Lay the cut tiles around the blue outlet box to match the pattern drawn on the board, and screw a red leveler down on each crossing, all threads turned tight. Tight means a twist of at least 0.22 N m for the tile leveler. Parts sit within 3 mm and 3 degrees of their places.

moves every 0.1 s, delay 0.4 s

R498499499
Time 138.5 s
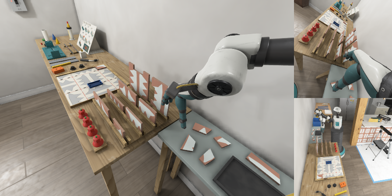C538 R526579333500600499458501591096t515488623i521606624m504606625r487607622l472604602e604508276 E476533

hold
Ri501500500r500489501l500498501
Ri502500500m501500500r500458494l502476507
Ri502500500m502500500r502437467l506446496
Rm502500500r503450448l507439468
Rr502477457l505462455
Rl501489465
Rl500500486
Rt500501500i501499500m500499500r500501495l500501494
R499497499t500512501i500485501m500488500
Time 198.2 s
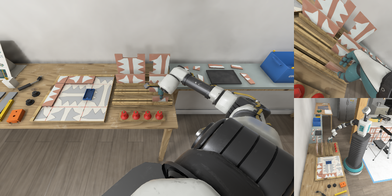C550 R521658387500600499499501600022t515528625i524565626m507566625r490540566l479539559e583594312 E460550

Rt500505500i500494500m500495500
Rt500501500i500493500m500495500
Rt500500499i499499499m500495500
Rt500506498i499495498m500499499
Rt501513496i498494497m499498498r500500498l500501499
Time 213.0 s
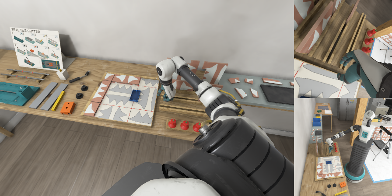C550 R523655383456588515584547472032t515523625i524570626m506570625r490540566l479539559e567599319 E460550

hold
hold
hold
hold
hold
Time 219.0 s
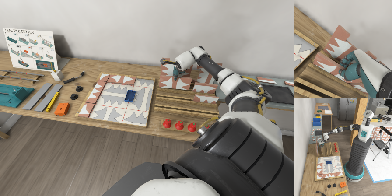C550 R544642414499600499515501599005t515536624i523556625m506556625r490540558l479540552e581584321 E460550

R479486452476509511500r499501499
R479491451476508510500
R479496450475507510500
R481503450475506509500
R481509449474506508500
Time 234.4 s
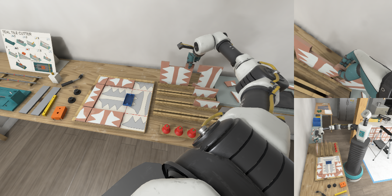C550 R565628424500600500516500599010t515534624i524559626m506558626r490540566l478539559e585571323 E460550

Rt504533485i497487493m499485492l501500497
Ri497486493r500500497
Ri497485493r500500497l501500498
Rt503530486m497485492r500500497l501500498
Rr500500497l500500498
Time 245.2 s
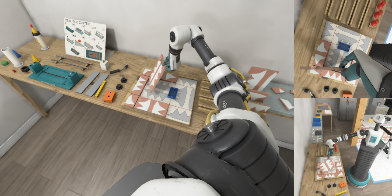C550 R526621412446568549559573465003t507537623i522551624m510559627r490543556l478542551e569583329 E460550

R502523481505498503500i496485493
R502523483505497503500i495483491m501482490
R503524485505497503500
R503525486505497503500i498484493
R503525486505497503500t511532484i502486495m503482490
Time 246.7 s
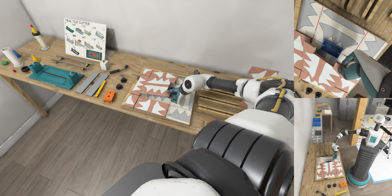C550 R533657390426546548545588485002t520541623i517559626m505556627r490543556l478542551e594573313 E460550

Rt494526487i494477489m496485491
hold
hold
Rt499527487i497480491m500481489
Rm501480488
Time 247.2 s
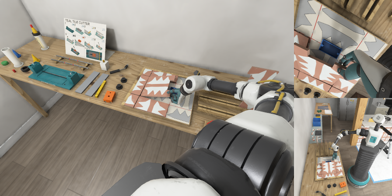C550 R534657390425547547545588484004t521538624i529557626m509556627r490543556l478542551e594575312 E460550

R499498499
R498499499t500526488i503482493m499481490
hold
hold
Rt499526488i500480492m499480489
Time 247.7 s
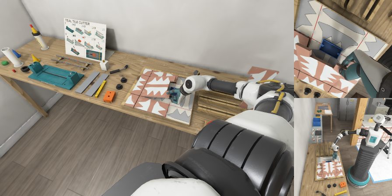C550 R534657390425547547545588485004t515539623i517558625m506557626r490543556l478542551e594575311 E460550

hold
R498497500
R496498501t497527487i495481491m497483490
R495498501
R495499501
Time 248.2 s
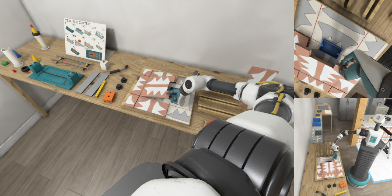C550 R533657390425547547545588484004t517539623i524557626m507557627r490543556l478542551e594577311 E460550

R495498501500500500500i493481491m504480488
R495498500
R495498499500500500500
R497498498t498527487i504482493m500481489
R497501498499500497500t499514495i503489496m500490495
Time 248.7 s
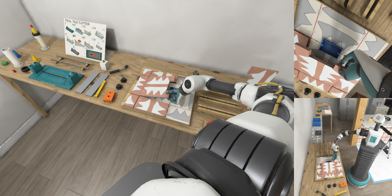C550 R533658390426547548545588484004t516538624i526556626m500556626r490543556l478542551e593578311 E460550

R497505499497500491500t499500500i498499500m499500500
R497507501495499487500t498498500i495502500m498502500
R496508502492497485500t499495500i497502499m499503499
R496509502490495486500t500492500i499505499m499506498r500499502l500499501
R497509503488493487500t500493501i502505499m501505498r500498506l500499504
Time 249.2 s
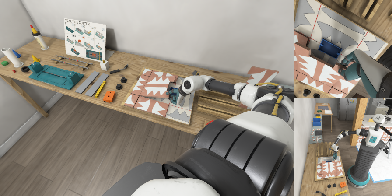C550 R533659390427549548547586483004t517538623i520558626m506557626r490543556l478542551e593578311 E460550

R498509502487492488500i505503499r500499504l500499503
R498508502487492488500i507500499r500499503l501499505
R498506501488493487500t500497500i506500498m502502498r500499505l501500503
R498501500490496485500i504499498m502501499
R499498500493499484500t500495500i504502499m502506500r500500504l500500502
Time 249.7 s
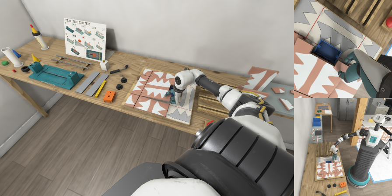C550 R533665390438571532567570476023t515530624i517569626m505567626r490541559l478540554e584591313 E460550

R501497499495500485500
R502497499497501488500t500495500i502505500m500507500
R503498498497500490500t500496500m500506500
R503498498498500492500t501494500i500507501m499507501l501499501
R502498498498500492500t501495500i500508501m499504501
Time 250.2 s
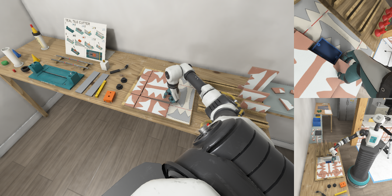C550 R533668390454588514583548471029t515526624i526570624m507569624r490540565l478540558e569600319 E460550

R501497498499500494500t500498500i498502501m499500501
R500498498499500497500i497497500m500497500
R499499499500500501500t500501500m500497500
R497498500501500505500i499497500
R496498500502500505500
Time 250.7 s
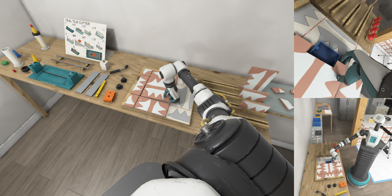C550 R535667390469594511589533470045t515518624i527578625m507578625r490540566l479539559e562602321 E460550

R494497501
R494497501501500501500
R495497500
R500495498501500501500i499497500m500496499
R507489496501500502500
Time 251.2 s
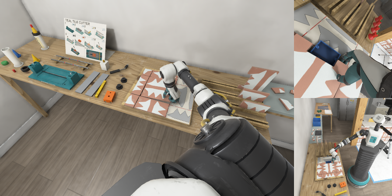C550 R534668390465593511588537470041t515519624i524575625m507575625r490540566l479539559e562602321 E460550

R511479496501500504500i499496500m499495499
R512469496502500507500i500497500
R508460496503500507500i501500500m500500501
R505452498502500506500m500502501
R501452498
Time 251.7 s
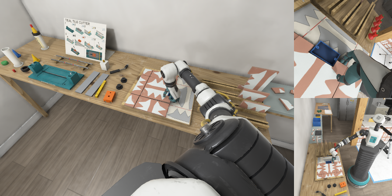C550 R535665389463592513587539470040t515519624i523574625m507574625r490540566l479539559e564601320 E460550

R500460499i500501500m500501500
R499473498
R499486499
hold
hold
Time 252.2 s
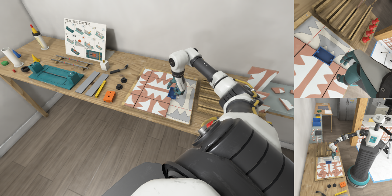C550 R537645389455588515583547471040t515519624i524574625m506574626r490540566l479539559e578588321 E460550

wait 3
R500499500
hold
hold
R499498499
hold
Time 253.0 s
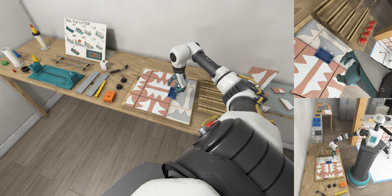C550 R537640389455588515583547471040t515519624i524574625m506574626r490540566l479539559e579584322 E460550

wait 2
B498498499
B496495497
B493492496
B491490495
B489487493
B488484492
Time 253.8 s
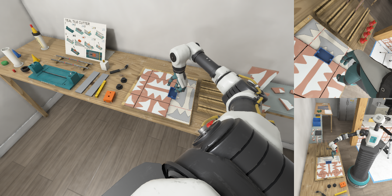C550 R538640389456588515583547471040t515519624i524574625m506574626r490540566l479539559e580585322 E460550

B485482491
B483480490
B481478488
B480476487
B478475486
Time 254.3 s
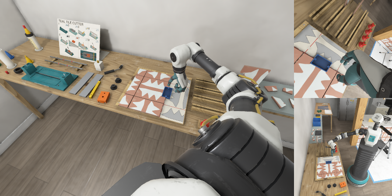C550 R538640389456588515583547471040t515519624i524574625m506574626r490540566l479539559e580585322 E460550

B477473486
B475471485
B474469484
B473469484
B473468483
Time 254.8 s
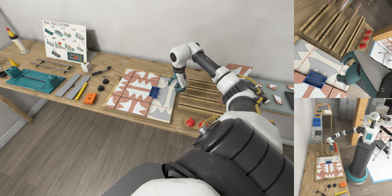C550 R538640389455588515583547471040t515519624i524574625m506574626r490540566l479539559e580585322 E460550

B472467483
B471466482
B471467482
B471466482
B472466483
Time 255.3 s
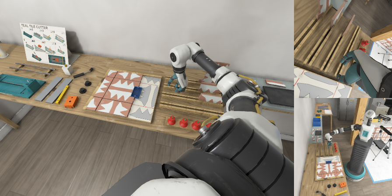C550 R537640389455588515583547471040t515519624i524574625m506574626r490540566l479539559e579585322 E460550

B471466482
B472467482
B473468483
B473469484
B474470484
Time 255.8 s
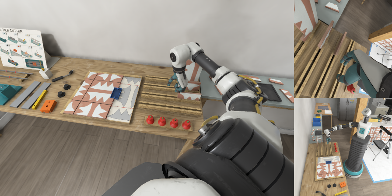C550 R537640389455588515583547471040t515519624i524574625m506574626r490540566l479539559e579585322 E460550

B476472485
B477473486
B477473486
B479475487
B481478488
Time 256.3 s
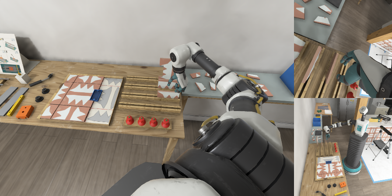C550 R537640389455588515583547471040t515519624i524574625m506574626r490540566l479539559e579585322 E460550

B484481490
B486483491
B487484492
B489487493
B491489495
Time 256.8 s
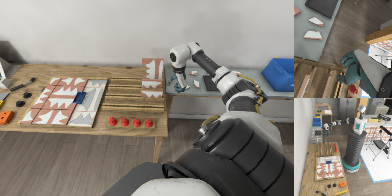C550 R537640389455588515583547471040t515519624i524574625m506574626r490540566l479539559e579585322 E460550

B493492496
B496495497
B498498498
hold
hold
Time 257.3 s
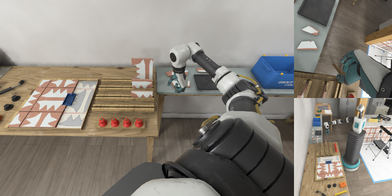C550 R537640389455588515583547471040t515519624i524574625m506574626r490540566l479539559e579585322 E460550

hold
hold
hold
hold
hold
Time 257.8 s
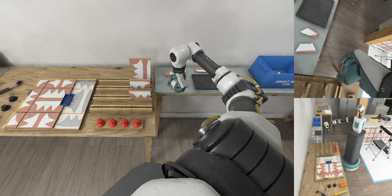C550 R537640389455588515583547471040t515519624i524574625m506574626r490540566l479539559e579585322 E460550

R494502500501493503500t500502500i500498500m500497500
R488506502503486506500t500505500i500495500m500495500
R482511503506476509500m500495500
R477514503508469511500t500504500i500495500m500495500
R474515503512463512500t500504500i500495500m500495500
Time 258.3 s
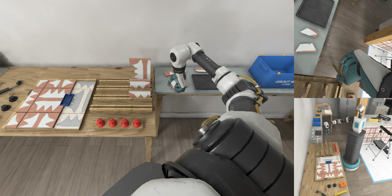C550 R537640389455588515583547471040t515519624i524574625m506574626r490540566l479539559e579585322 E460550

R473514503515461512500
R474512503518459511500t500499500i500499500m500499500
R476510502521460509500t500506499i499497499m500497499r500500499l500500499
R480508502525462507500t500502500i500499500m501500500r500500501l500500501
R483506503528463505500t500505499i500497499m500497499r500500499l500500499
